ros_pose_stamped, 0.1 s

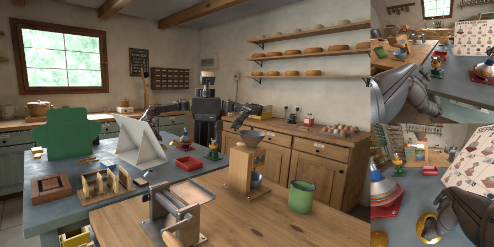R 620 -336 61, -12 58 -81, 98 20 0, 25, tips 13 14 91, 13 65 92, 5 37 62, -8 33 55, -18 33 50. L 620 145 163, -15 -57 -81, -97 26 0, 25, tips 13 -13 90, 14 -66 91, 5 -37 62, -8 -34 55, -18 -33 50. Base. Camera 2095 -114 491, -98 -4 -20, -4 100 2
right_pose: {position: {x: 0.6202, y: -0.3364, z: 0.0614}, orientation: {x: -0.601, y: -0.737, z: -0.194, w: 0.241}}
right_gripper: {position: 0.0247}
right_thumb: {thumb_x: 0.0130, thumb_y: 0.0138, thumb_z: 0.0910}
right_index: {index_x: 0.0132, index_y: 0.0652, index_z: 0.0919}
right_middle: {middle_x: 0.0052, middle_y: 0.0370, middle_z: 0.0621}
right_ring: {ring_x: -0.0080, ring_y: 0.0335, ring_z: 0.0553}
right_little: {little_x: -0.0183, little_y: 0.0326, little_z: 0.0500}
left_pose: {position: {x: 0.6202, y: 0.1454, z: 0.1627}, orientation: {x: 0.578, y: -0.755, z: 0.188, w: 0.246}}
left_gripper: {position: 0.0252}
left_thumb: {thumb_x: 0.0134, thumb_y: -0.0133, thumb_z: 0.0902}
left_index: {index_x: 0.0136, index_y: -0.0656, index_z: 0.0912}
left_middle: {middle_x: 0.0055, middle_y: -0.0366, middle_z: 0.0619}
left_ring: {ring_x: -0.0085, ring_y: -0.0343, ring_z: 0.0551}
left_little: {little_x: -0.0180, little_y: -0.0328, little_z: 0.0498}
base: {forward: 0.0000, left: 0.0000, turn_left: 0.000}

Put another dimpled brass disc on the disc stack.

right_pose: {position: {x: 0.6207, y: -0.3357, z: 0.0608}, orientation: {x: -0.601, y: -0.737, z: -0.193, w: 0.241}}
right_gripper: {position: 0.0246}
right_thumb: {thumb_x: 0.0130, thumb_y: 0.0139, thumb_z: 0.0910}
right_index: {index_x: 0.0132, index_y: 0.0654, index_z: 0.0919}
right_middle: {middle_x: 0.0052, middle_y: 0.0367, middle_z: 0.0615}
right_little: {little_x: -0.0181, little_y: 0.0326, little_z: 0.0500}
left_pose: {position: {x: 0.6203, y: 0.1451, z: 0.1627}, orientation: {x: 0.577, y: -0.756, z: 0.189, w: 0.246}}
left_thumb: {thumb_x: 0.0134, thumb_y: -0.0134, thumb_z: 0.0901}
left_middle: {middle_x: 0.0055, middle_y: -0.0367, middle_z: 0.0614}
left_ring: {ring_x: -0.0085, ring_y: -0.0343, ring_z: 0.0552}
left_little: {little_x: -0.0178, little_y: -0.0328, little_z: 0.0495}
base: {forward: 0.0001, left: 0.0000, turn_left: 0.000}
